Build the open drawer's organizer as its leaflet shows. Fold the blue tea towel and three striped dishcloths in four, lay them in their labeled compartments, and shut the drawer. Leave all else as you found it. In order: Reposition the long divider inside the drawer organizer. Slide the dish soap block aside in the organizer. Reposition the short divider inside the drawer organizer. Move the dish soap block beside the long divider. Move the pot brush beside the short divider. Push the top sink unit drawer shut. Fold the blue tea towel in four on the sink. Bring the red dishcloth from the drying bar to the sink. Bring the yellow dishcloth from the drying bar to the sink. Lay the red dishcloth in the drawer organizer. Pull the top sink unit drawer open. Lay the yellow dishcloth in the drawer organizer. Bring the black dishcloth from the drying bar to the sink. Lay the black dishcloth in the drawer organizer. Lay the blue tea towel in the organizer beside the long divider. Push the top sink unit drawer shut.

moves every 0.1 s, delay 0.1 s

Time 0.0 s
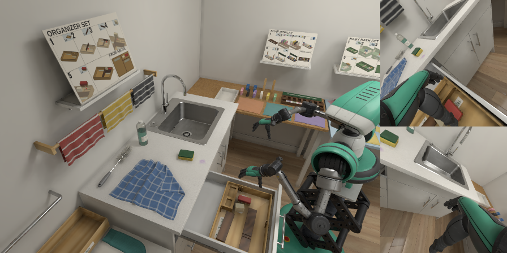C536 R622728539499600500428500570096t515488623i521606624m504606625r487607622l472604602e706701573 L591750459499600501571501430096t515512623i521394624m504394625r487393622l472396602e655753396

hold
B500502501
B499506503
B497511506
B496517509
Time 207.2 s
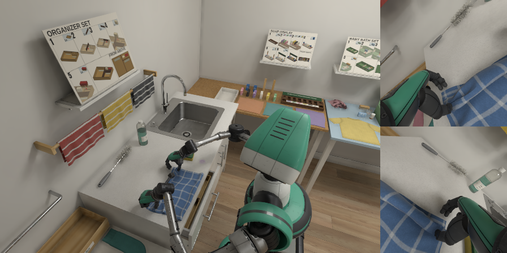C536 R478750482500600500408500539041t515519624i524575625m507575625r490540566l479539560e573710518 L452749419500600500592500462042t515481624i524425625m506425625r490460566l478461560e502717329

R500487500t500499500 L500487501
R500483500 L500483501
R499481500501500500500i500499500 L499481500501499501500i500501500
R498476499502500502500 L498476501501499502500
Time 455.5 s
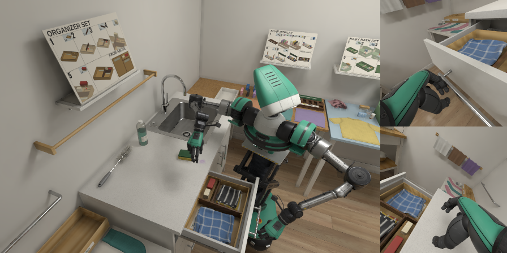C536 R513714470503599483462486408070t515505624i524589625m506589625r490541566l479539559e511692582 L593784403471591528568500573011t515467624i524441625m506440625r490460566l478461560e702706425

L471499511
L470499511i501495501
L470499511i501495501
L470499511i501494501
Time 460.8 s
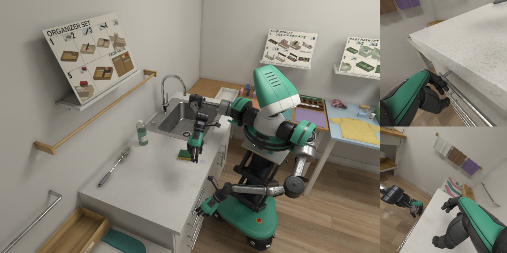C536 R513714470503599483462486408070t515505624i524589625m506589625r490541566l479539559e511692582 L517784435471592527568500573013t515467624i524439625m506440625r490460566l478461560e632725427

L496499502
L496499502
L496499502
L495499503
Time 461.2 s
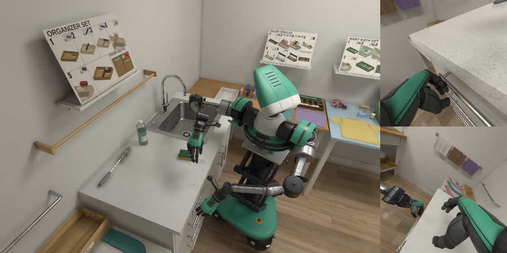C536 R513714470503599483462486408070t515505624i524589625m506589625r490541566l479539559e511692582 L516784435471592527568500573011t515467624i523441625m506440625r490460566l478461560e631725427

L500500500500500500500i502496501
L501500501i502494501
Li502495501
L499499502500501500500
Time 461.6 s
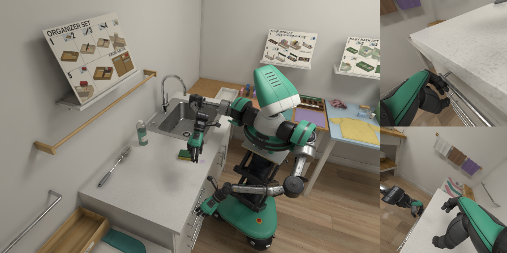C536 R513714470503599483462486408070t515505624i524589625m506589625r490541566l479539559e511692582 L516784435470592527568500573012t515467624i524441625m506440625r490460566l478461560e631726427

Li502495501
hold
Li501495501m500499500
L500498502i501495502
L503498501500501500500t500501500i501494502m500499500
L507497498m500499500
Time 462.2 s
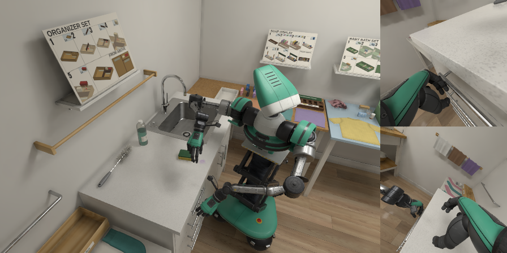C536 R513714470503599483462486408070t515505624i524589625m506589625r490541566l479539559e511692582 L517784435471592527568500573014t515467624i524437626m506439625r490460566l478461560e631726427

L513497496
L519497493t500503500i499499499m500497500
L523496492501501500500t500501500i499503499m500499500
L524493492501501499500t500506500i499498499m500495500
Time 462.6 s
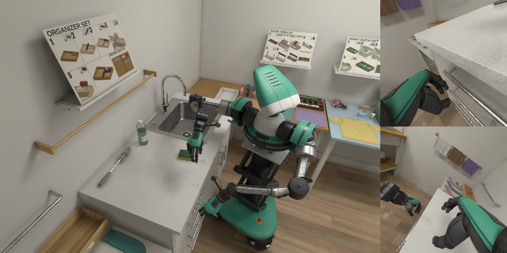C536 R513714470503599483462486408070t515505624i524589625m506589625r490541566l479539559e511692582 L522783433471592527569500573019t515469624i524434626m506437625r490460566l478461560e636725424

L525490493500500499500t500503500i500499499m500497500
L525485493499499498500t500506500i500495500m500494500e522489490
L525482493498498497500t500505500i500495500m500495500e520486490
L525479493498497497500t501505500i500495500m500495500
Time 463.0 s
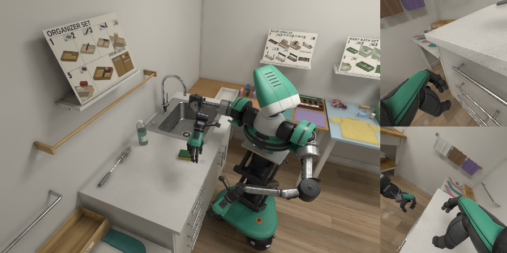C536 R513714470503599483462486408070t515505624i524589625m506589625r490541566l479539559e511692582 L533778430472592527568500573028t514474624i524432625m506432625r490460566l478461560e646723420

L525479493498497496500t501504500i500495500m500495500
L525477493497497496500t500505500i500496500m500496500
L525477493497497496500i500496500m500496500
L525477493498497496500t500505500i500496500m500496500
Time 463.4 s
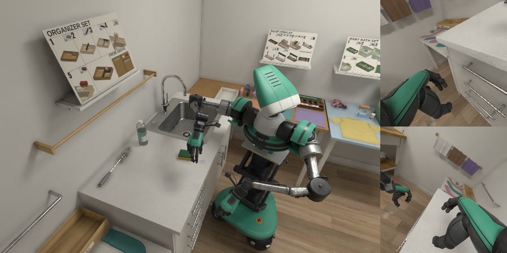C536 R513714470503599483462486408070t515505624i524589625m506589625r490541566l479539559e511692582 L543769426475594521565500576039t515480624i524426625m506426625r490460566l478461560e655717417

L525477494498497496500t500509500i500491500m500491500
L523478494498498496500t500513500i500487500m500487500
L521481494498498496500t500511500
L516486496498498497500e511488498
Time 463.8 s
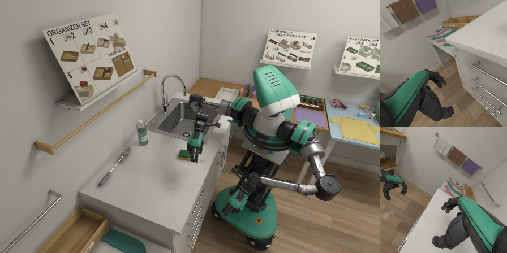C536 R513714470503599483462486408070t515505624i524589625m506589625r490541566l479539559e511692582 L554760423479596517562500579062t515491624i524414626m506414625r490460566l478461560e663712415

L511490497
L506494498
L502498499500500499500
hold
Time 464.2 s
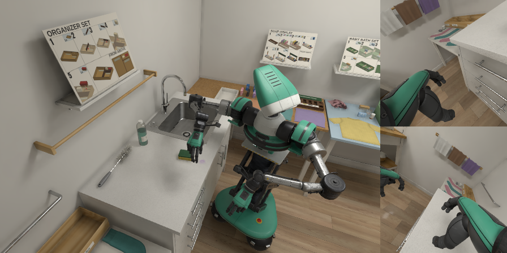C536 R513714470503599483462486408070t515505624i524589625m506589625r490541566l479539559e511692582 L558756422481597515560500580069t515495624i524411625m506411625r490460566l478461560e666709414

hold
hold
hold
hold
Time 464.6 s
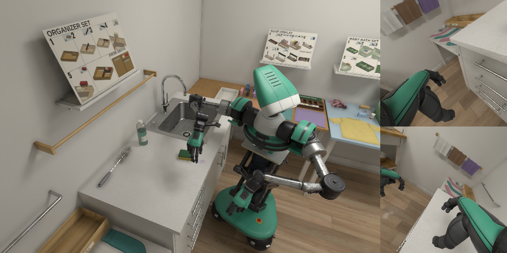C536 R513714470503599483462486408070t515505624i524589625m506589625r490541566l479539559e511692582 L558756422481597515560500580069t515495624i524411625m506411625r490460566l478461560e666709414

hold
hold
hold
hold
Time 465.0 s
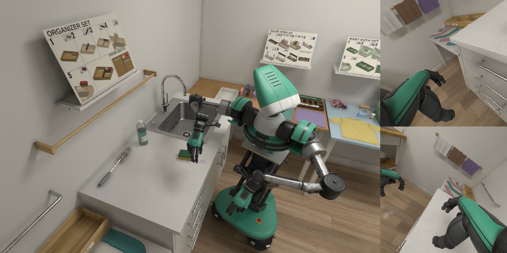C536 R513714470503599483462486408070t515505624i524589625m506589625r490541566l479539559e511692582 L558756421481597515560500580069t515495624i524411625m506411625r490460566l478461560e666709414

done
